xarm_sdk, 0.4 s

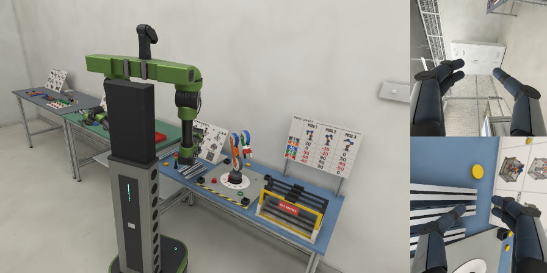R 517 -120 891, 58 11 -81, 82 -8 57, 44, tips 0 -31 145, 12 30 147, -12 30 147. L 180 660 1176, 22 97 -7, -2 -7 -100, 49, tips 0 34 146, 12 -33 146, -12 -32 146. Base. Camera -1109 -723 1842, 86 29 -41, 34 -94 6
right.set_servo_cartesian([517.2, -120.2, 891.4, 144.9, -7.8, 89.9])
right.set_gripper_position(296)
right.move_thumb(0.0, -31.0, 145.4)
right.move_index(11.5, 29.9, 146.7)
right.move_middle(-11.5, 30.2, 146.8)
left.set_servo_cartesian([180.5, 660.4, 1175.5, -94.2, 0.1, -12.7])
left.set_gripper_position(333)
left.move_thumb(0.0, 34.0, 145.8)
left.move_index(11.5, -32.5, 146.4)
left.move_middle(-11.5, -32.5, 146.4)
base.move(0.0, 0.0, 0.0)

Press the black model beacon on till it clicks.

right.set_servo_cartesian([530.7, -30.0, 922.2, 155.9, -18.8, 64.1])
right.set_gripper_position(294)
right.move_thumb(0.0, -30.5, 145.8)
right.move_index(11.5, 30.3, 146.3)
right.move_middle(-11.5, 29.3, 146.8)
left.set_servo_cartesian([180.5, 660.4, 1175.4, -94.2, 0.1, -12.7])
left.set_gripper_position(332)
left.move_thumb(0.0, 33.8, 145.4)
left.move_index(11.5, -32.8, 146.4)
left.move_middle(-11.5, -32.8, 146.5)
